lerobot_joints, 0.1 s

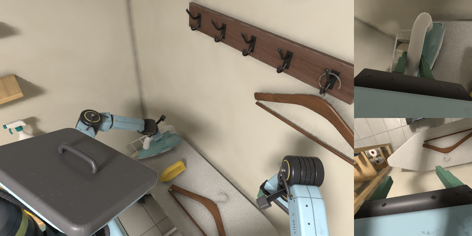R joints 113 39 -81 81 -74 115 -132, 467 -237 1379, 0 0 -100, 0 100 0, 110. L joints 91 61 -121 77 -124 46 34, 555 550 1017, 45 37 -81, 0 -91 -42, 29. Torso joints 443. Camera 53 -340 2048, 43 60 -67, 80 -60 -2
{"right_j1.pos": 113.3, "right_j2.pos": 38.6, "right_j3.pos": -81.1, "right_j4.pos": 81.4, "right_j5.pos": -74.1, "right_j6.pos": 115.2, "right_j7.pos": -132.1, "right_grip.pos": 100, "left_j1.pos": 90.7, "left_j2.pos": 61.0, "left_j3.pos": -120.8, "left_j4.pos": 77.5, "left_j5.pos": -123.9, "left_j6.pos": 45.8, "left_j7.pos": 34.1, "left_grip.pos": 27, "t1.pos": 443.3}

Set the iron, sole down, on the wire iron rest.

{"right_j1.pos": 113.1, "right_j2.pos": 38.8, "right_j3.pos": -81.1, "right_j4.pos": 81.9, "right_j5.pos": -74.1, "right_j6.pos": 115.1, "right_j7.pos": -131.9, "right_grip.pos": 100, "left_j1.pos": 91.3, "left_j2.pos": 63.3, "left_j3.pos": -119.5, "left_j4.pos": 72.2, "left_j5.pos": -119.0, "left_j6.pos": 42.7, "left_j7.pos": 24.7, "left_grip.pos": 0, "t1.pos": 445.4}
